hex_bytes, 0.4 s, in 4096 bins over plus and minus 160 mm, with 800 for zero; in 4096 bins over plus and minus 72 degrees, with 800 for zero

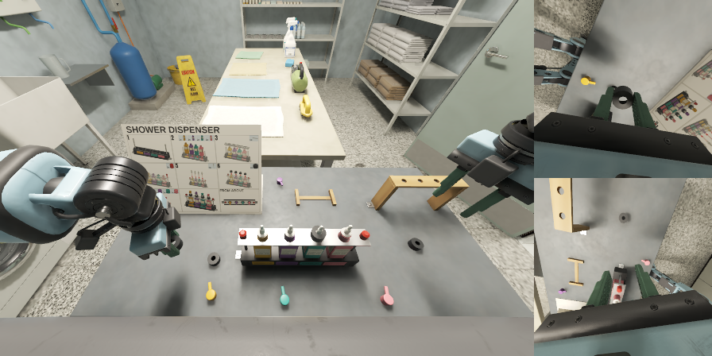R 363 284 198, 0 100 0, 42 0 -91, 42. L -219 411 165, 1 100 1, -34 0 94, 33. Base. Head 0 48. Camera 1333, 0 74 67, 100 0 0

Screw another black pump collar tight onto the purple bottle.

8008008008008008009E542E6C56107FA7FD3E2FEE800800800800800
